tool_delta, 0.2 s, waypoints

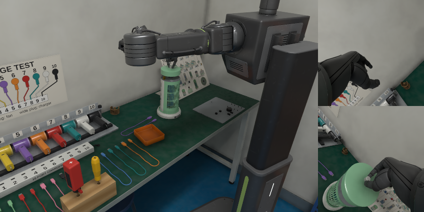R 79 472 1348, -2 100 2, -84 -3 55, 3, tips 13 28 104, 13 49 106, 6 37 53, -8 36 47, -19 35 43. L -144 352 1156, -24 91 35, 52 42 -75, 23, tips 13 -15 104, 13 -64 105, 6 -37 62, -8 -33 55, -18 -33 50. Base. Camera 1582, 1 48 88, 100 -2 0

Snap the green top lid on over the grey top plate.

R500500502500500500497t501507498i501493498m500500502r500499502l501499502 L500500500500500500501t500500500i500500500m500500500r500500500l500500499 B500500500
